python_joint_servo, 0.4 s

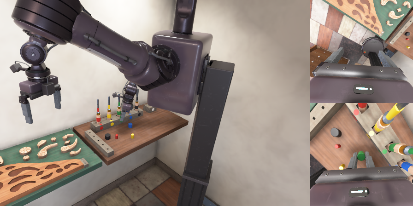R joints 44 62 -79 99 -46 -22 81, 435 -264 87, 20 14 -97, 52 -86 -2, 23. L joints 146 55 -143 116 -75 24 140, 427 307 400, 0 0 -100, 0 -100 0, 110. Torso joints 898. Base. Camera -122 764 765, 28 -86 -43, -93 -36 9
right.servo_j([0.762, 1.086, -1.371, 1.728, -0.804, -0.380, 1.417])
right.gripper.move(0.023)
left.servo_j([2.553, 0.967, -2.504, 2.026, -1.302, 0.419, 2.438])
left.gripper.move(0.110)
torso.move(0.898)
base.move(0.000, 0.000, 0.000)

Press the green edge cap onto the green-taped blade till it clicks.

right.servo_j([0.853, 1.287, -1.274, 1.930, -0.926, -0.269, 1.696])
right.gripper.move(0.012)
left.servo_j([2.552, 0.965, -2.503, 2.023, -1.301, 0.420, 2.438])
